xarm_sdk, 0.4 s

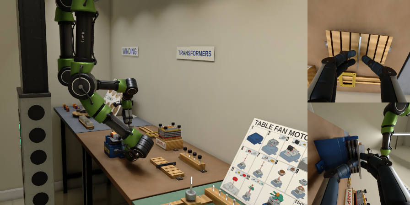R 263 -63 908, -3 99 13, -1 -13 99, 1, tips 0 -9 144, 12 9 147, -12 9 147. L 404 251 912, 0 0 -100, 0 100 0, 13, tips 0 16 145, 12 -15 146, -12 -15 146. Base. Camera -216 -1375 1340, 44 88 -17, 90 -44 2
right.set_servo_cartesian([263.1, -62.6, 907.7, 82.4, 0.8, -178.6])
right.set_gripper_position(8)
right.move_thumb(0.0, -9.3, 144.3)
right.move_index(11.5, 9.2, 146.7)
right.move_middle(-11.5, 8.8, 147.0)
left.set_servo_cartesian([404.4, 250.8, 912.3, 179.9, -0.2, -180.0])
left.set_gripper_position(89)
left.move_thumb(0.0, 15.5, 145.5)
left.move_index(11.5, -14.9, 146.4)
left.move_middle(-11.5, -14.7, 146.1)
base.move(0.0, 0.0, 0.0)

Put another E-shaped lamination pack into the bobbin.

right.set_servo_cartesian([262.9, -80.9, 907.2, 91.0, 0.0, -179.3])
right.set_gripper_position(60)
right.move_thumb(0.0, -12.8, 144.1)
right.move_index(11.5, 13.4, 146.7)
right.move_middle(-11.5, 13.5, 146.9)
left.set_servo_cartesian([404.0, 250.7, 890.9, 179.9, -0.2, -180.0])
left.set_gripper_position(77)
left.move_thumb(0.0, 13.6, 145.5)
left.move_index(11.5, -13.0, 146.4)
left.move_middle(-11.5, -14.2, 146.2)
